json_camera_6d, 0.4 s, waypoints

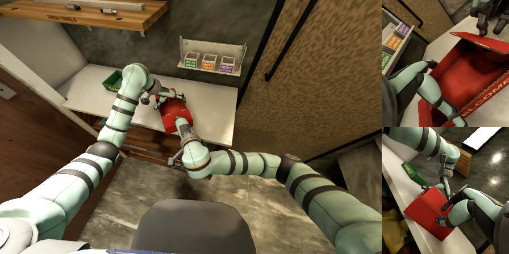R -46 -11 511, -18 -9 98, -24 -96 -14, 10, tips 13 22 104, 13 53 104, 5 37 63. L -95 -97 601, -2 55 83, -93 29 -21, 81, tips 12 30 90, 18 -110 90, 4 -108 93. Base. Camera 1284, -1 -54 -84
{"right": {"position": [-0.046, -0.011, 0.511], "rotation": [-0.956, 0.255, -0.146, -0.236, -0.962, -0.135], "gripper": 0.010, "thumb": [0.013, 0.022, 0.104], "index": [0.013, 0.053, 0.104], "middle": [0.005, 0.037, 0.063]}, "left": {"position": [-0.095, -0.097, 0.601], "rotation": [0.359, 0.781, -0.512, -0.933, 0.288, -0.215], "gripper": 0.081, "thumb": [0.012, 0.030, 0.090], "index": [0.018, -0.110, 0.090], "middle": [0.004, -0.108, 0.093]}, "base": [0.000, 0.000, 0.000]}

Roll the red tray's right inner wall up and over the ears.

{"right": {"position": [-0.050, -0.016, 0.528], "rotation": [-0.956, 0.252, -0.149, -0.266, -0.961, 0.077], "gripper": 0.013, "thumb": [0.013, 0.022, 0.104], "index": [0.013, 0.059, 0.105], "middle": [0.005, 0.037, 0.063]}, "left": {"position": [-0.095, -0.095, 0.604], "rotation": [0.354, 0.781, -0.514, -0.935, 0.289, -0.205], "gripper": 0.081, "thumb": [0.011, 0.025, 0.094], "index": [0.019, -0.108, 0.091], "middle": [0.005, -0.106, 0.094]}, "base": [0.000, 0.000, 0.000]}
